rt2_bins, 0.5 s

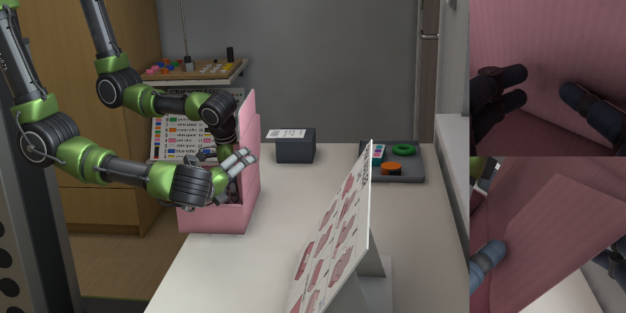R 543 -85 877, 41 91 0, 59 -26 76, 68, tips 0 -44 145, 12 41 147, -12 40 147. L 488 32 744, 12 -40 -91, -4 91 -41, 26, tips 0 18 143, 12 -25 146, -12 -24 146. Base. Camera 831 -1297 1390, -22 90 -36, 97 21 -8

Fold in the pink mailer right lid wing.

0 134 137 133 99 65 157 140 128 134 128 128 123 127 128 123 127 128 128 128 128 128 128 122 128 131 127 128 128 128 128 128 128 128 128 128
